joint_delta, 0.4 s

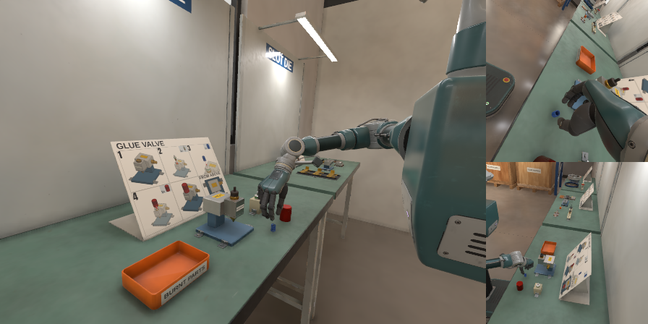R joints 91 78 -104 118 113 -52 -51, 405 -200 60, 0 0 -100, 17 99 0, 31, tips 15 24 124, 23 70 125, 6 70 125, -10 40 66, -21 39 60. Torso joints 643. Base. Camera 157 412 339, 51 -84 -18, -85 -53 5

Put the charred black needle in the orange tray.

R604465560490557392587501t500500500i500500500m500500500r500501500l500500500 B500500500
